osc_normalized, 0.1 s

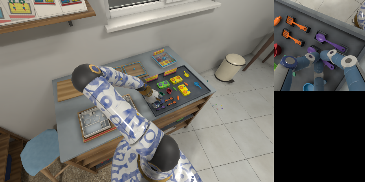R 364 -220 37, -15 -49 -86, 11 86 -50, 3, tips 0 -8 145, 10 4 146, -10 4 146. Base. Camera 7 118 781, 55 -27 -79, -44 -90 0

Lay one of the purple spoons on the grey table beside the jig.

[0.000, -0.001, 0.057, 0.000, 0.000, 0.000, 1.00, 0.000, 0.000, 0.000, 0.000, 0.000, 0.000, 0.000, 0.000, 0.000, 0.000, 0.000, 0.000]
